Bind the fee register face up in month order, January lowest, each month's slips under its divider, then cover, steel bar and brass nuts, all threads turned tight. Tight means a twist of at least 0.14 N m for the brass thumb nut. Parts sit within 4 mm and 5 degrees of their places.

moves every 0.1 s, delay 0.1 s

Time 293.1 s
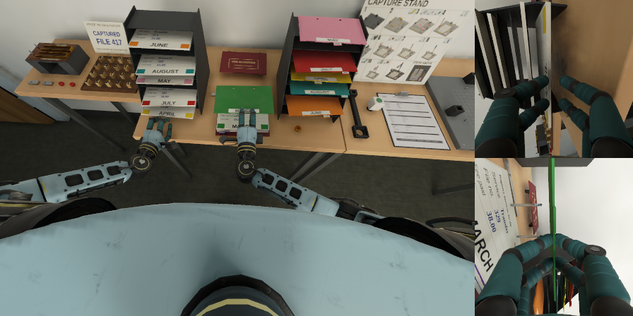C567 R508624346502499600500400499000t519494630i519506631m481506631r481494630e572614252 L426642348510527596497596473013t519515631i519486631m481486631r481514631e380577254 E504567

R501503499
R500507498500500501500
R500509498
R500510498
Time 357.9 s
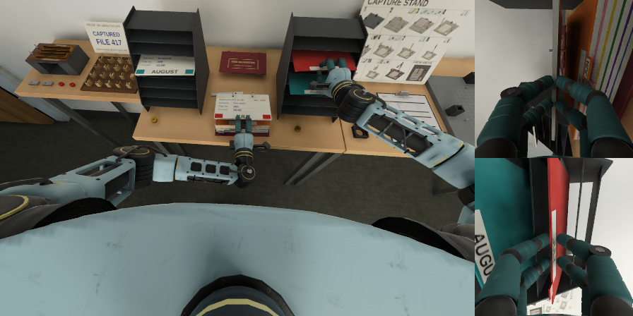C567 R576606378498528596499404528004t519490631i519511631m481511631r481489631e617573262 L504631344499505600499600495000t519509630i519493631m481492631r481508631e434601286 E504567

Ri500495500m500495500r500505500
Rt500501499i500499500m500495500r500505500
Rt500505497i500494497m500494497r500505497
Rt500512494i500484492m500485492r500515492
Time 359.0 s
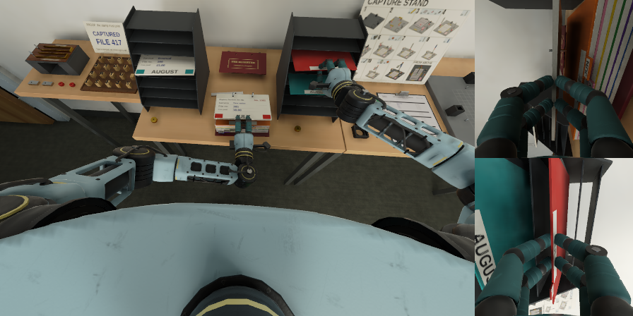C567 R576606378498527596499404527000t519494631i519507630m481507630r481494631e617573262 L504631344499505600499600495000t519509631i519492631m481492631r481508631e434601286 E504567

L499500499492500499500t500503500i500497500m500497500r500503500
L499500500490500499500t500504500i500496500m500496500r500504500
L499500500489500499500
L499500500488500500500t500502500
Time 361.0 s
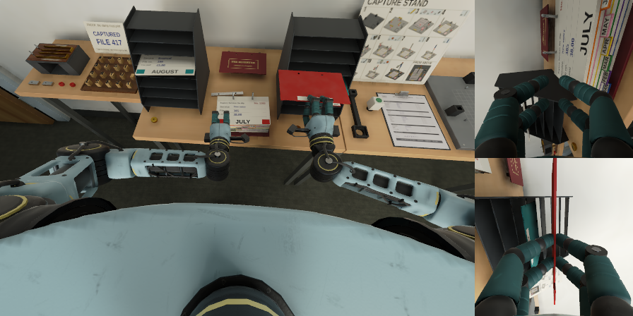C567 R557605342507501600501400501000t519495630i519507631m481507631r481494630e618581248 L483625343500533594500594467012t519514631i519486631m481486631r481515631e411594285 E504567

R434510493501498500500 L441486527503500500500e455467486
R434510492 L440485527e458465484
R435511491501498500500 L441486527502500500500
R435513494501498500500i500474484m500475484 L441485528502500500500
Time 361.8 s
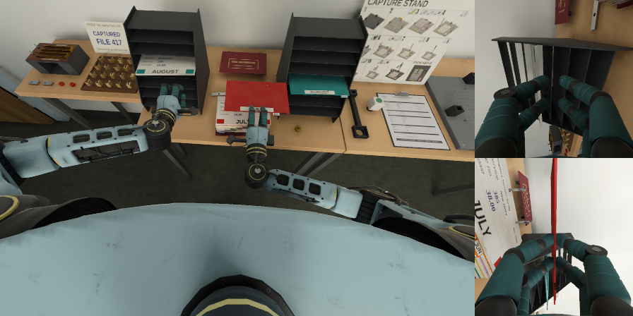C567 R513615340504498600500400498000t519495630i519507631m481507631r481494630e585607260 L443615363500529596500596471012t519514631i519486631m481486631r481515631e384572273 E504567

R476524517 L471492525
R488519512 L483494519
R496512505 L493496510
hold
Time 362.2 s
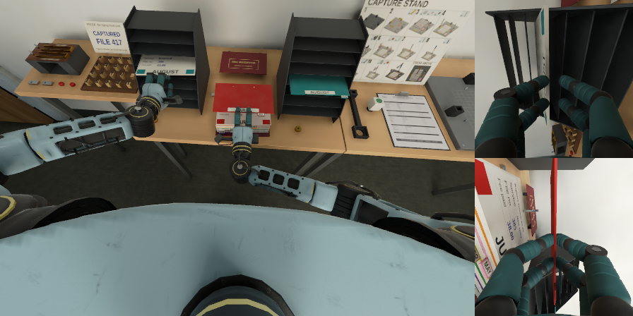C567 R504623346503498600500400498000t519495630i519507631m481507631r481495630e573610263 L433613372500528596500596472012t519514631i519486631m481486631r481515631e382567271 E504567

R501501500500499500500 L500499500
hold
hold
R502500499
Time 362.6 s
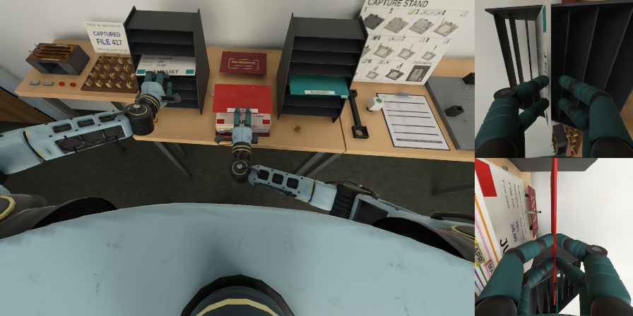C567 R504624346502498600500400498000t519495630i519507631m481507631r481495630e572610264 L433613372500528596500596472012t519514631i519486631m481486631r481515631e382567271 E504567

hold
L502499498
L503499498
hold
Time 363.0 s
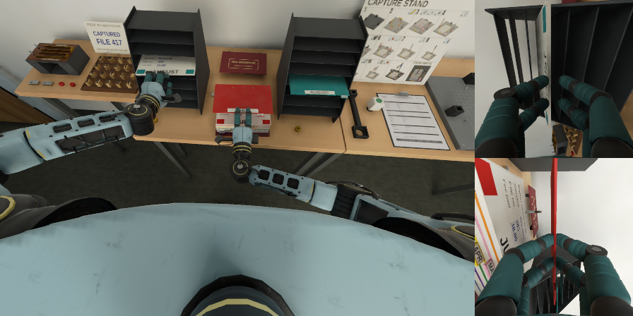C567 R504624346502498600500400498000t519495630i519507631m481507631r481495630e573609263 L433613372500528596500596472012t519514631i519486631m481486631r481515631e382567271 E504567

hold
Rt500515492i500474483m500474483r500522486
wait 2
R501503498
R502507498
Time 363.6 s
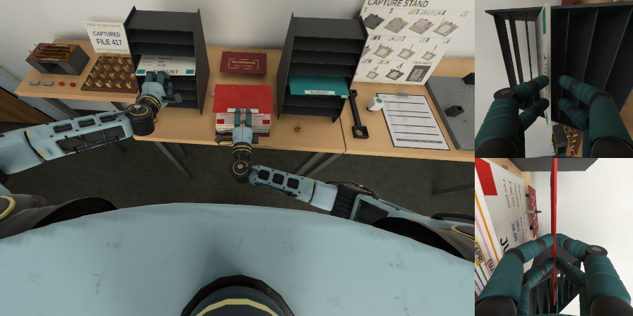C567 R504624346502498600500400498000t519495630i519507631m481507631r481495630e573609263 L433613372500528596500596472012t519514631i519486631m481486631r481515631e382567271 E504567

R502511497500500499500
R502511497
R502510497
R502509498
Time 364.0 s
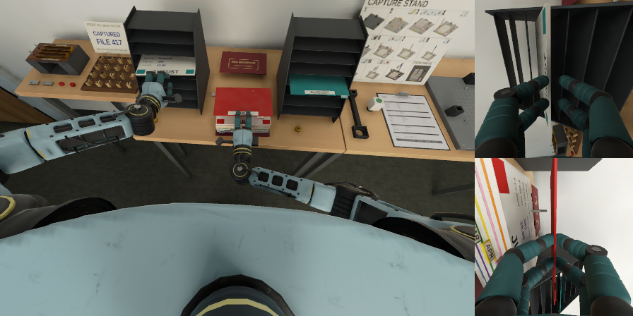C567 R505627346502498600499400498000t519495630i519507631m481507631r481495630e572610263 L433613372500528596500596472012t519514631i519486631m481486631r481515631e382567271 E504567

R501507499499500500500
R501505499497500500500
R501503499496500500500
R501502499496500500500
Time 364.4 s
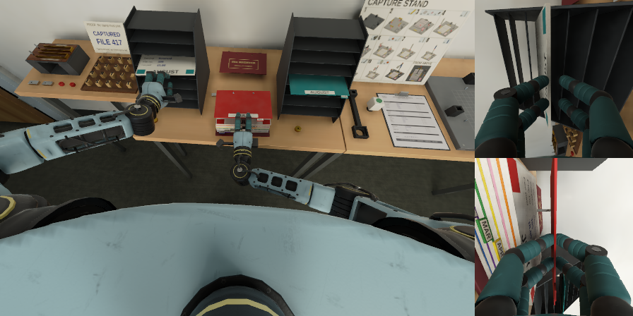C567 R505630345502500600499400500000t519495630i519507631m481507631r481495630e572610262 L433613372500528596500596472012t519514631i519486631m481486631r481515631e382567271 E504567

hold
Rt500514493i500473483r500522487
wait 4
R503499499
hold
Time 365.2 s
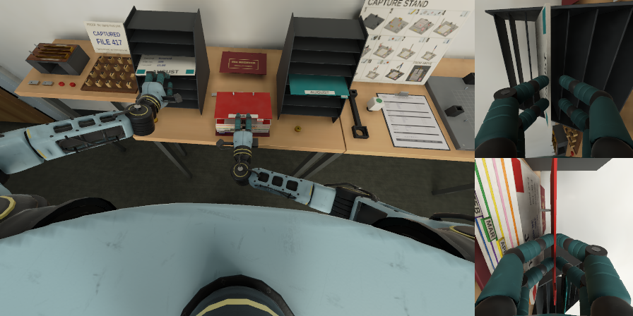C567 R505631345502503600499400503000t519495630i519507631m481507631r481495630e572610262 L433613372500528596500596472012t519514631i519486631m481486631r481515631e382567271 E504567

hold
hold
R500499499498501500500 L501499503
R500499499496501500500 L501499507
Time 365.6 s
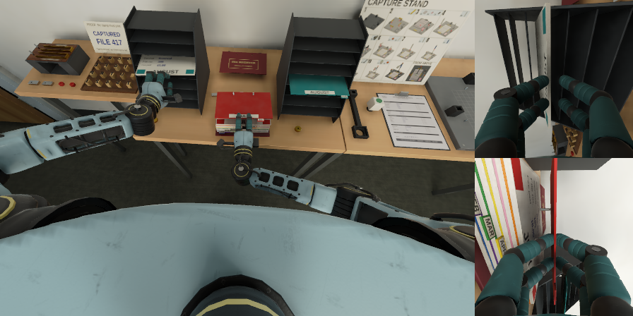C567 R505631345502503600499400503000t519495630i519507631m481507631r481494630e573610262 L433613372500528596500596472012t519514631i519486631m481486631r481515631e382567271 E504567

R499499499495501500500 L501499512
R500500500494500500500 L501499514
R500500500493500500500 L501499515
R501500500492500501500 L501498516
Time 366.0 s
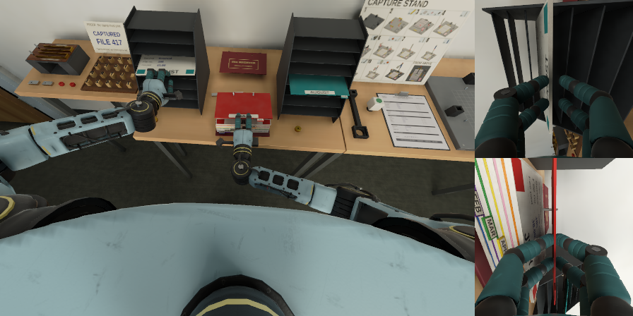C567 R505631346503509600499400509000t519495630i519507631m481507631r481495630e572610262 L433613376500528596500596472012t519514631i519486631m481486631r481515631e383568273 E504567

R501499500493500501500 L501498514501500501500
R501499500494500500500 L501498512
hold
Ri500473482m500473482r500521488
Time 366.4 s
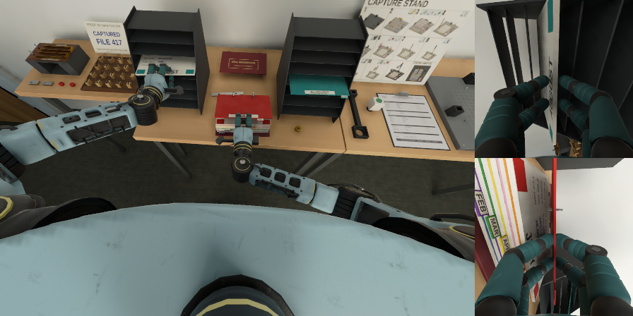C567 R505631346503517598499402517000t519495630i519507631m481507631r481495630e573610262 L433613381500527596500596473012t519514631i519486631m481486631r481515631e385569276 E504567

hold
Lt500495500i500505500m500505500r500495500
hold
Lt500495500i500505500m500505500r500494500
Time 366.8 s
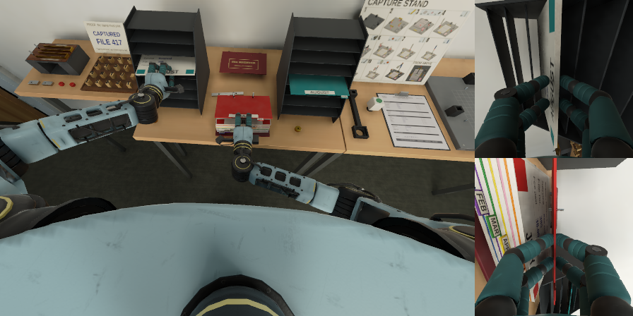C567 R505631346503519598499402519000t519495630i519507631m481507630r481494630e573610262 L433613382500527596500596473008t519512631i519487631m481487631r481513631e385569276 E504567

Lt500495500i500505500m500505500r500494500
Lt500499499i500502499m500501499r500498499
Lt500493497i500512495m500511495r500489495
Lt500486492i500521488m500521488r500480488
L501499499t500482490i500527484m500527484r500474484
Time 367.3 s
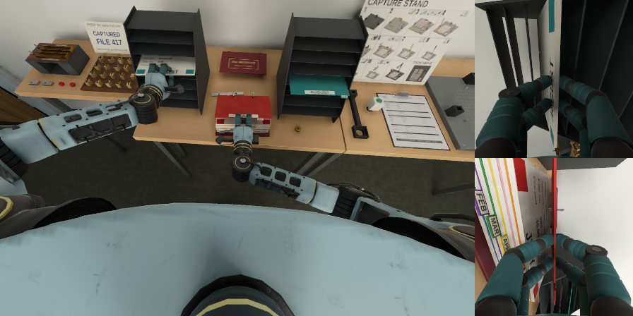C567 R505631346503519598499402519000t519495630i519507631m481507630r481494630e573610262 L433613382500527596500596473002t519509631i519491631m481491631r481509631e385569276 E504567

Lm500525486
Li500525485
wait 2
R501500499499500501500t500507497i500485492m500485492r500511494
R501500499497500501500t500501500i500499500m500501500r500499500 L501499498
R501500499494500501500t500498500i500502500m500502500r500498500e501499504 L500499493501501500500
R500500499493500501500t500496500i500504500m500504500r500496500 L498498486503501500500
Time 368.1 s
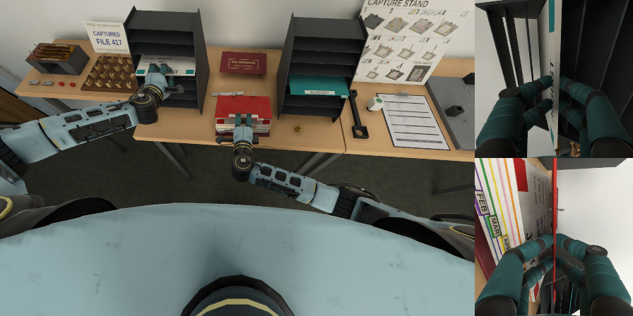C567 R505631346503520598499402520000t519494631i519508631m481507631r481493630e573610262 L433613382500527596500596473000t519508630i519492630m481492630r481508631e385570276 E504567

R500500499492500501500t500493500i500506499m500506500r500494500 L496496473507502500500e489494484
R500501499492500501500t500492500r500494501 L494494461510503499500
R501500499492500501500t500495500i500503500 L493494452512504499500
R501500498494500501500t500498500m500501500 L493494448512504499500
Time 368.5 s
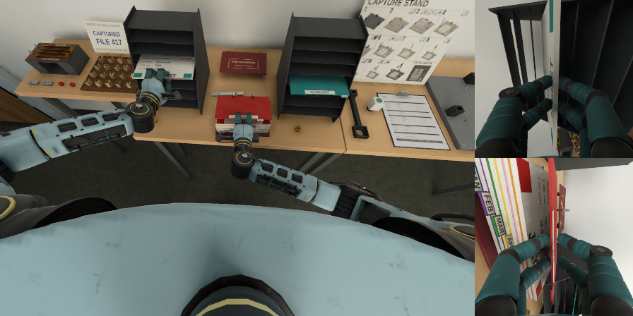C567 R505632346503529596500404529010t519487631i519513631m481513631r481488631e573610262 L432612374502521598499598479000t519508630i519492630m481492630r481508630e382568271 E504567

R501499494r500499500 L493495446512504499500
R501499488 L496496447511503499500
R500498482 L510499453509502500500t500485493m500526485r500477487
R501498478 L527502462507501500500
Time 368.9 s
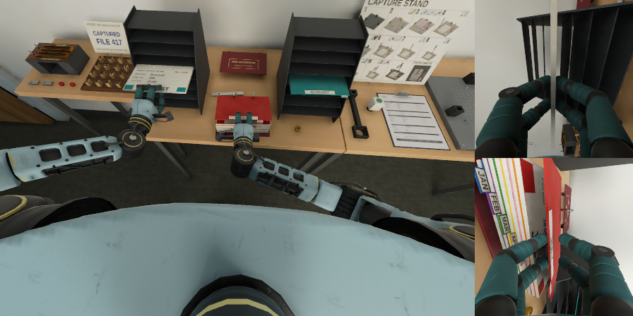C567 R505632345502534594501406534013t519485631i519514631m481514631r481485631e574610262 L429610357507508599500600492000t519507629i519491631m481491631r481507630e377563261 E504567

R508494480 L547505475506500500500t500487494i500527483m500527483
R519492485 L559507486e522539526
R536490495501501500500 L566507492504498500500e531546532
R551490505502501500500 L568507493504498500500
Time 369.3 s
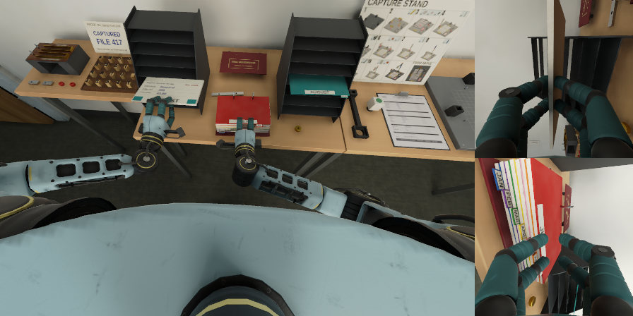C567 R507630338502534594501406534013t519485631i519514631m481514631r481486631e578610259 L442612347507501600500600499000t519506629i519491631m481491631r481507629e380571264 E504567

R560489511e550479495 L569506490504499500500
R564488514503500500500e552474494 L568506488503499500500
R565486513503501500500e551470492 L567506489503499499500i500528483r500479489
R565484511503501500500e549467488 L567507492503499499500
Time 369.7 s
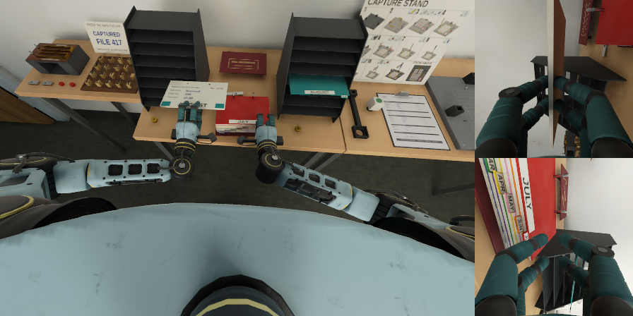C567 R526627341502533595501405533013t519485631i519514631m481514631r481486631e593604256 L465614344505496600500600504000t519506629i519491631m481491631r481507629e393587273 E504567

R565484509503501500500e546463485 L567508498503499500500
R566487509503501500500e542461484 L566509503
R566492512 L561511507502500500500
R565496515502500499500 L553513508
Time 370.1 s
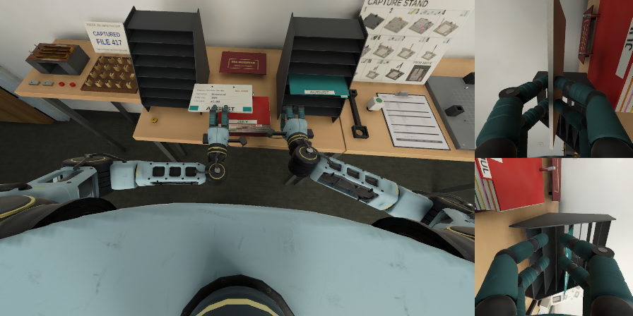C567 R548622345503530595502404530013t519485631i519514631m481514631r481486631e610592251 L488617343503493600500600507000t519506629i519491631m481491631r481507629e414600279 E504567

R559498518502500499500 L538513506
R551499520 L524511504
R536499518 L511507502
R522499515 Lt500488495i500528482m500528482
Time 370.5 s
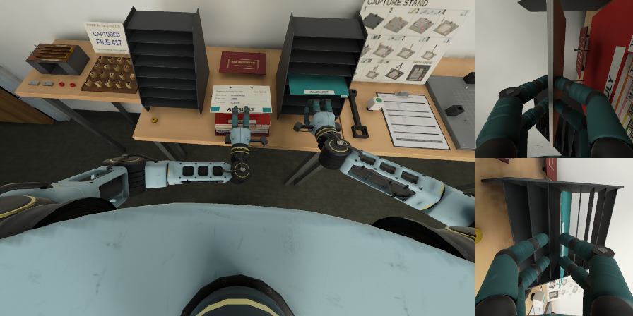C567 R569621351503528596501404528013t519485631i519514631m481514631r481486631e618580247 L503621346502491600500600509000t519506629i519491631m481491631r481507629e429604281 E504567

R510499509 L499501499500500500500
L499500499
hold
hold
